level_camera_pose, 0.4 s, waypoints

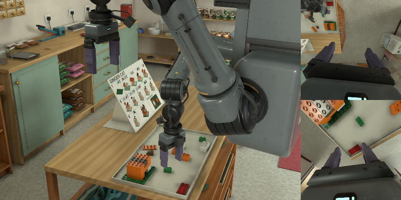R 83 722 1145, -1 100 0, 75 0 66, 65. L -136 298 991, 0 100 0, -53 0 -85, 94. Base. Camera 831, 0 38 92, 100 0 0
R521680536499600500575500566065 L466574498500600500447500415094 B500500500

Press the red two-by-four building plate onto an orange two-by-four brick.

R531692527500600500541500591065 L466575498
